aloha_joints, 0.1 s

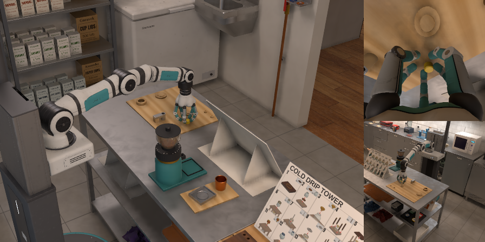R joints -6 77 33 -4 71 107, 800 59 809, -2 -6 -100, -18 -98 6, 41, tips 0 -28 146, 26 -8 145, 19 23 146, -18 22 146, -25 -8 145. Torso joints 662. Base. Camera -558 -1546 2146, 54 65 -54, 77 -63 1
[-0.098, 1.349, 0.581, -0.063, 1.232, 1.874, 0.26, 0.000, -0.028, 0.146, 0.026, -0.008, 0.145, 0.019, 0.023, 0.146, -0.018, 0.022, 0.146, -0.025, -0.008, 0.145, 0.662, 0.000, 0.000, 0.000]

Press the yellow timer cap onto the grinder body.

[-0.097, 1.317, 0.614, -0.063, 1.232, 1.873, 0.24, 0.000, -0.028, 0.145, 0.027, -0.009, 0.145, 0.016, 0.022, 0.145, -0.015, 0.021, 0.145, -0.025, -0.008, 0.145, 0.662, 0.000, 0.000, 0.000]
